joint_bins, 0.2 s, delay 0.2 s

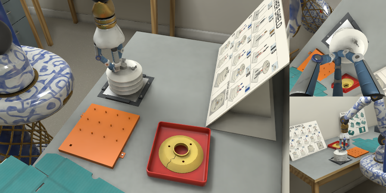R joints -27 9 -7 127 1 44 5, 380 119 106, 1 0 -100, 97 25 1, 1, tips 0 -6 144, 10 2 146, -8 5 145. Torso joints 526. Base. Camera 729 -473 614, -28 67 -69, 94 34 -6

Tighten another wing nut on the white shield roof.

120 128 118 128 131 127 217 0 128 128 128 128 128 128 128 128 128 128 128 128 128
